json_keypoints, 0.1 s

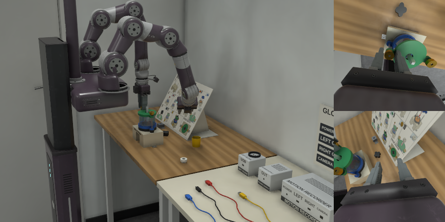R 465 -49 185, 26 72 -64, 94 -34 0, 44. L 315 141 174, 1 0 -100, 3 -100 0, 32. Base. Camera -436 -1794 803, 40 87 -30, 91 -42 0
{"right": {"points": [434.4, -135.9, 261.8, 434.9, -38.4, 184.8, 495.4, -60.1, 184.6]}, "left": {"points": [314.1, 140.6, 294.2, 315.9, 114.6, 174.1, 314.3, 167.0, 174.2]}, "base": [0.0, 0.0, 0.000]}

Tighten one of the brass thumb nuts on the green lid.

{"right": {"points": [435.1, -135.4, 261.7, 435.6, -38.0, 184.6, 496.1, -59.7, 184.3]}, "left": {"points": [315.1, 141.1, 294.2, 317.1, 109.3, 174.2, 314.9, 173.5, 174.3]}, "base": [-0.1, 0.0, 0.000]}
